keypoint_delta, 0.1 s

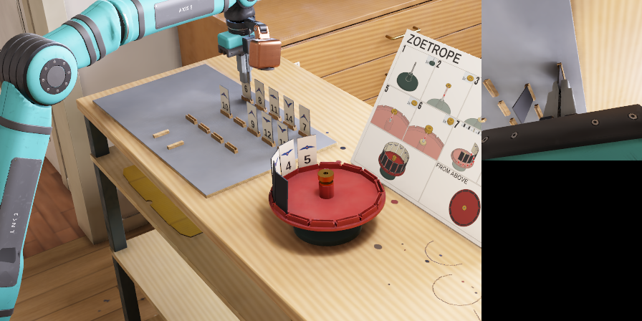R -53 813 1788, 0 100 0, 84 0 54, 1. Camera 888, -4 51 86, 100 8 0

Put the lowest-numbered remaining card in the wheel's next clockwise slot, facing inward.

R500451498504500503497500498
